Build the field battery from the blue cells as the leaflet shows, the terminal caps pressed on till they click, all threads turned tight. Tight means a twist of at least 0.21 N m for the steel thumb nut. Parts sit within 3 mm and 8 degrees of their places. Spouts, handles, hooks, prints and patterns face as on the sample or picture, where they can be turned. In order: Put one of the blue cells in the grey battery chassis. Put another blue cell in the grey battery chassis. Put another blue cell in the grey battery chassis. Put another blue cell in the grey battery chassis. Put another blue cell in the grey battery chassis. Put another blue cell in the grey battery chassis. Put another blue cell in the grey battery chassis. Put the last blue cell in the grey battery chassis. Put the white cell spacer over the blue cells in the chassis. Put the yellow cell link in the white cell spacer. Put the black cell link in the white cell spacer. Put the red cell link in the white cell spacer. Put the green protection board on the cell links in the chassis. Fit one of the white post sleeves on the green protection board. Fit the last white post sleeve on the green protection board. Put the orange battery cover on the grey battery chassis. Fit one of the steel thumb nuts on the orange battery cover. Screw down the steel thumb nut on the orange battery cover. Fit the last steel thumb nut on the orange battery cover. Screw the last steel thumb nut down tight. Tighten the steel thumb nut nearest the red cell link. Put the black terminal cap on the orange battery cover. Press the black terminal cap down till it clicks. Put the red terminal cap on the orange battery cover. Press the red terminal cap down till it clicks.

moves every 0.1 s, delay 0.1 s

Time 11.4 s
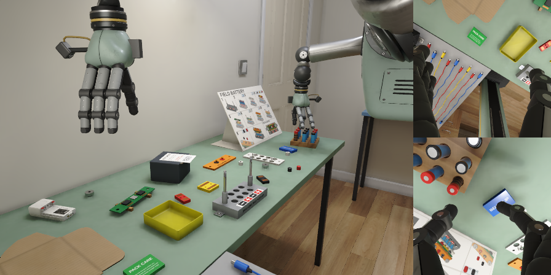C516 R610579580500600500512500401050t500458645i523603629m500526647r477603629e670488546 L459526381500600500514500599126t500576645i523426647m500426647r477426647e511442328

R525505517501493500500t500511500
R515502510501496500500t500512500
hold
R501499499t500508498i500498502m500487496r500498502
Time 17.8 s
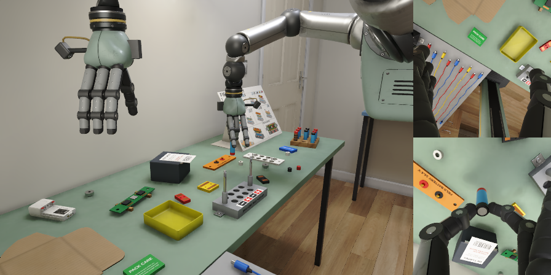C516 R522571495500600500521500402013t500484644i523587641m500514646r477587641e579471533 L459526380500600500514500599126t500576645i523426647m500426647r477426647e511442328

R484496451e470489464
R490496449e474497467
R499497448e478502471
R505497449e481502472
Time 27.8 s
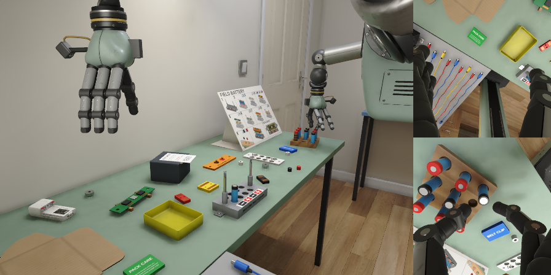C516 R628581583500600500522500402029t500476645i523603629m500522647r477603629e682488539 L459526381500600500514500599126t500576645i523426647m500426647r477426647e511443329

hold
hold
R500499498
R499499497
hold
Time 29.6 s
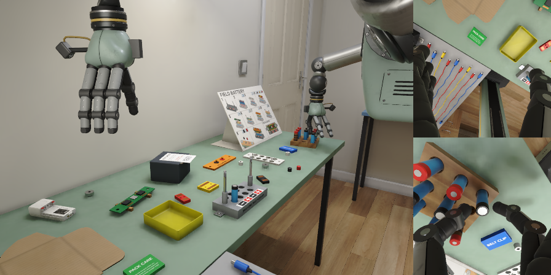C516 R628589582500600500522500402029t500476645i523603629m500522647r477603629e680488540 L459526381500600500514500599126t500576645i523426647m500426647r477426647e511443329

hold
Rt500504500m500495500
Rt500504500m500495500
Rt500504500m500495500
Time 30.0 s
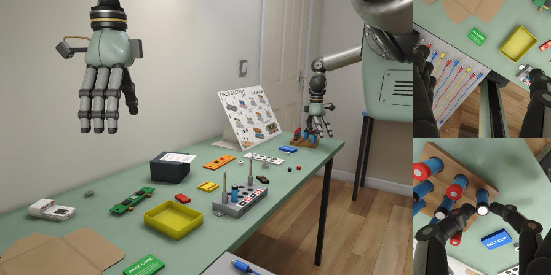C516 R628589582499600500522500402020t500480645i523603629m500517647r477603629e680488540 L459526381500600500514500599126t500576645i523426647m500426647r477426647e511443329

Rt500504500m500495500
Rt500500501m500499500
Rt500504498i500498502m500492496r500498502
Rt500509496i500494505m500485493r500494505
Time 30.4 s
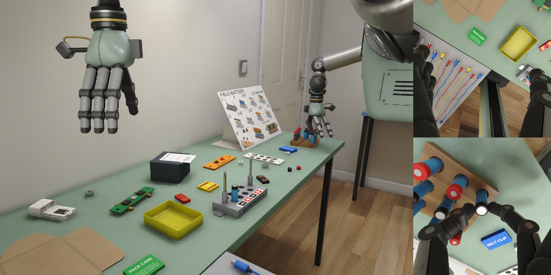C516 R628589582500600500522500402016t500481645i523603629m500515647r477603629e680488540 L459526381500600500514500599126t500576645i523426647m500426647r477426647e511443329

R501498499t500513494m500481491
R501490499t500512495i500494505r500494505
R498482498500501500500i500494505r500494505
R489477493500504500500i500494505r500494505
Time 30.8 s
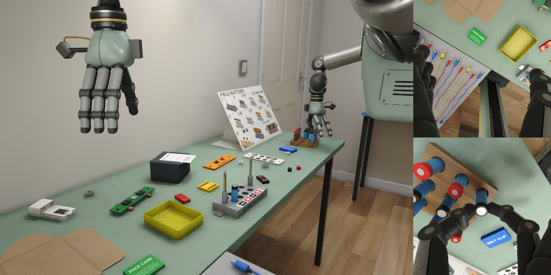C516 R628587582499600500521500402013t500483644i523597634m500513646r477597634e681488540 L459526381500600500514500599126t500576645i523426647m500426647r477426647e511443329

R479476486500506500500i500493505r500493505
R467482479501508500500
R458491474500509500500
R453496472500510500500i500496502r500496502
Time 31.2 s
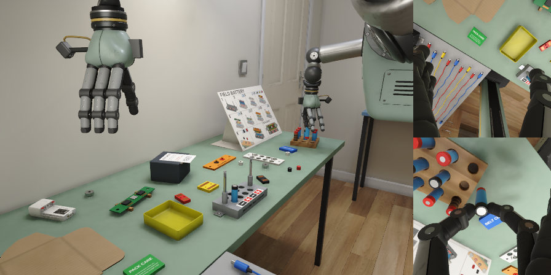C516 R619579577499600500513500401013t500483644i523590639m500513646r477590639e679488541 L459526381500600500514500599126t500576645i523426647m500426647r477426647e511443329

R453499471500510500500
R454499471500510500500i500496503r500496503
R455499472500510500500i500495503r500495503
R454500472500510500500e458498514
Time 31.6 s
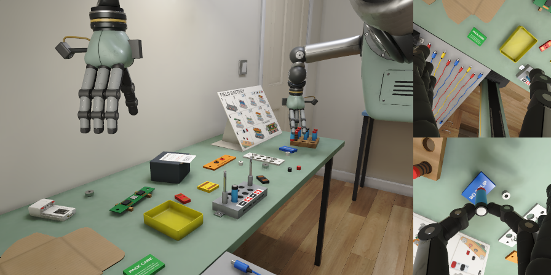C516 R598578565500600500498500400013t500483644i523586641m500513646r477586641e666488548 L459526381500600500514500599126t500576645i523426647m500426647r477426647e511443329

R454500471500509500500i500501499r500501499e455497512
R454499472500509501500i500501499r500501499e455498509
R455500471500510501500i500500499r500500499e453497507
R456499469500510501500e449490504 Le499499502
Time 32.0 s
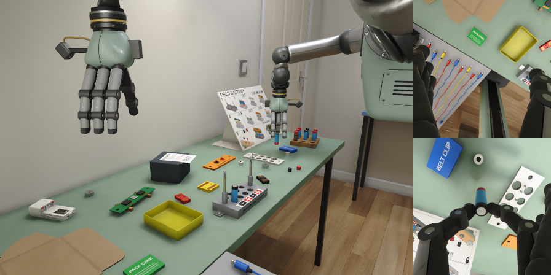C516 R575579552500600500482500402013t500483644i523584643m500513646r477584643e647487553 L459526381500600500514500599126t500576645i523426647m500426647r477426647e511443328

R457500468500510500500i500497501r500497501e448486501
R459499466500510500500i500495502r500495502e448485497
R462499463500510500500e449489493
R464499460500510501500
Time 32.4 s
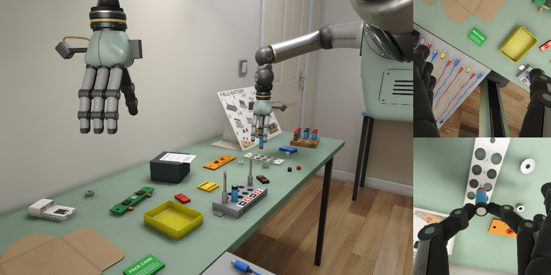C516 R555579537500600500467500406013t500483644i523580644m500513646r477580644e624482553 L459526381500600500514500599126t500576645i523426647m500426647r477426647e511442328

R467500458500510501500e454496488
R471500455500510501500e453492484
R474499453500510500500e457496484
R477500451499510500500e458500481
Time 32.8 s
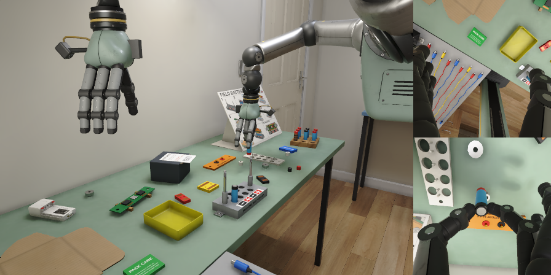C516 R541579518500600501453501412013t500483644i523578645m500513646r477578645e604479548 L459526380500600500514500599126t500576645i523426647m500426647r477426647e511442328

R479500451499509501500e460493478
R482500449500509501500e460493475
R484500449500510500500
R485500448499510500500
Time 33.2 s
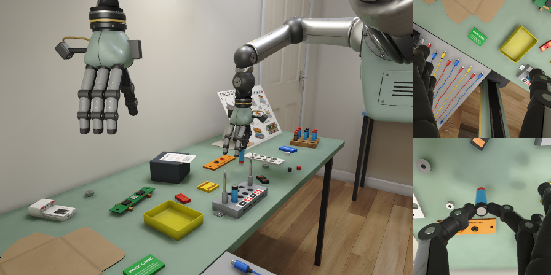C516 R533580499500600501442501418013t500483644i523578645m500513646r477578645e585477539 L459526380500600500514500599126t500576645i523426647m500426647r477426647e511443328

R486500448499510501500e465500469
R485500449500510501500e464493463
R485500450500510500500e467499463
R485499449500510500500e470507463
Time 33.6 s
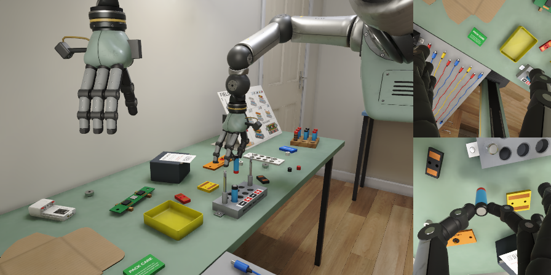C516 R524580474500600501429501430013t500483644i523578645m500513646r477578645e569477525 L459526380500600501514499599126t500576645i523426647m500426647r477426647e511442328

R486499448499510501500e473506461
R486500450499509501500e475496456
R487500453500509501500e478495456
R490499462500507501500
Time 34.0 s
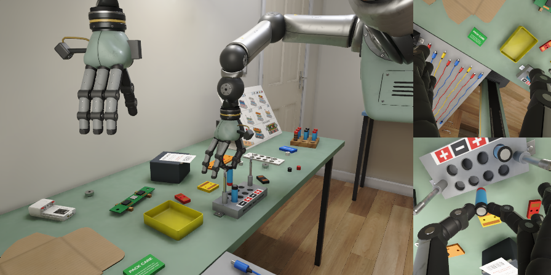C516 R517580451500600500419500441013t500483644i523578645m500513646r477578645e557477507 L459526380500600501514499599126t500576645i523426647m500426647r477426647e511443328

R493499472499505500500
R497499486499503500500
R500500497
hold
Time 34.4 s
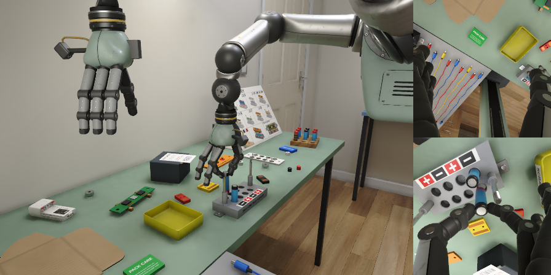C516 R514581441501600500415500447013t500483644i523578645m500513646r477578645e552478496 L459526380500600501514499599126t500576645i523426647m500426647r477426647e511442328

hold
hold
hold
R502499501
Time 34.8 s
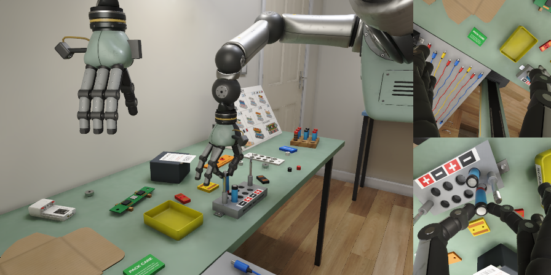C516 R514581441500600500415500447013t500483644i523578645m500513646r477578645e552478496 L459526380500600501514499599126t500576645i523426647m500426647r477426647e511442328

R503499502
hold
hold
hold
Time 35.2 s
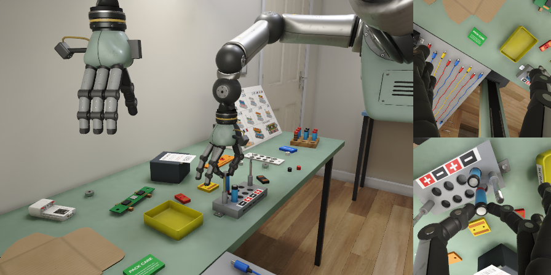C516 R514581441500600500415500447013t500483644i523578645m500513646r477578645e552478497 L459526380500600501514499599126t500576645i523426647m500426647r477426647e511442328

hold
R501501500500500501500
R501503500
R501504500500500501500
R500504500499500502500
R501504500
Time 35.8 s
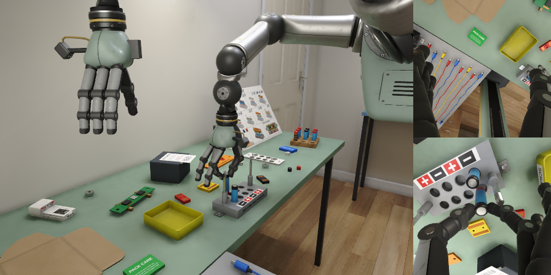C516 R514582441499600500415499447013t500483644i523578645m500513646r477578645e552479497 L459526380500600501514499599126t500576645i523426647m500426647r477426647e511442328

R501504500
R501504500500500501500
R501504500
R502504501
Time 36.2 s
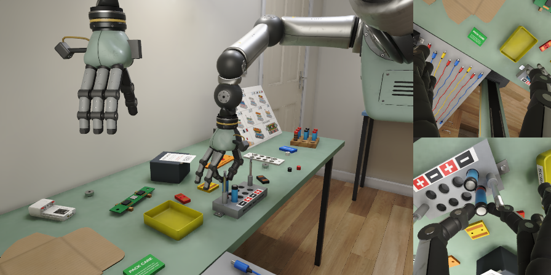C516 R514584441498600499415497447013t500483644i523578645m500513646r477578645e552481497 L459526380500600501514499599126t500576645i523426647m500426647r477426647e511442328

R502504501
R501504501
R501504500
R501504500
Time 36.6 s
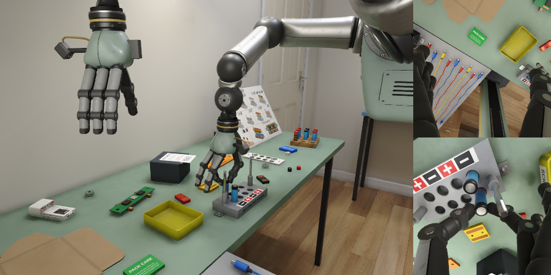C516 R514587441497600499415497447013t500483644i523578645m500513646r477578645e552482497 L459526380500600501514499599126t500576645i523426647m500426647r477426647e511442328

R501504500
R502504500
R502504500
hold
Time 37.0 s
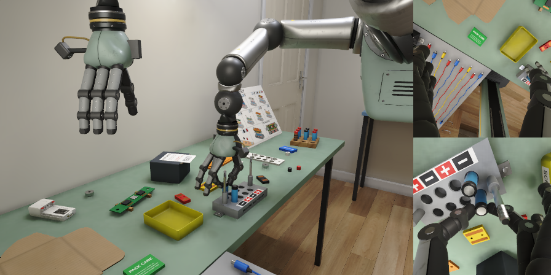C516 R514589441497600499415497447013t500483644i523578645m500513646r477578645e552484497 L459526380500600501514499599126t500576645i523426647m500426647r477426647e511442328

R501499500
hold
hold
hold
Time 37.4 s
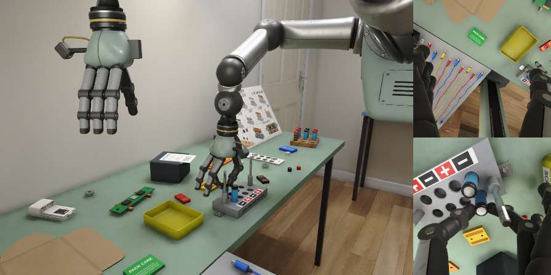C516 R514589441497600499415497447013t500483644i523578645m500513646r477578645e552484497 L459526380500600501514499599126t500576645i523426647m500426647r477426647e511442328

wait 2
Rm500484494
Rt500505498m500492497
Rt500499500m500499500
R502500501m500501500
Rt500499500
Rm500501500
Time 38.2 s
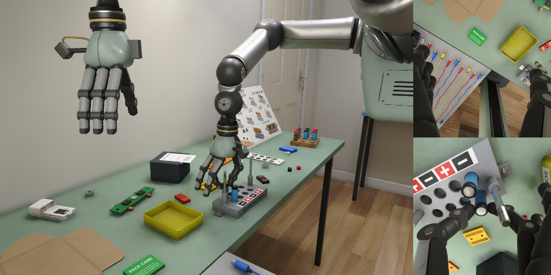C516 R514589441497600499416497447015t500482644i523578645m500514646r477578645e552484497 L459526380500600501514499599126t500576645i523426647m500426647r477426647e511442328

Rt500498500m500501500
Rt500495500m500504500
R501499500m500504499
Rt500497500i500505498m500504500r500505498
Ri500513493m500504500r500513493
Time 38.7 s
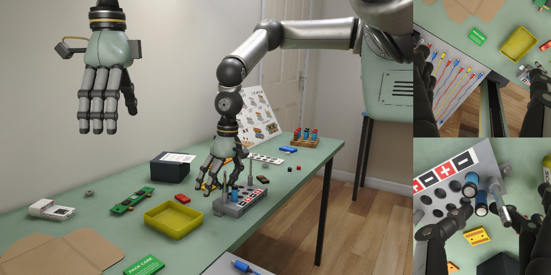C516 R514589441497600499415497447021t500479644i523578645m500517646r477578645e552484497 L459526380500600501514499599126t500576645i523426647m500426647r477426647e511442328

R502493501i500514492r500514492
R502484502500499500500i500514492r500514492
R506480513500497500500t500499501i500512492r500512492
R512481529500494500500i500510493r500510493
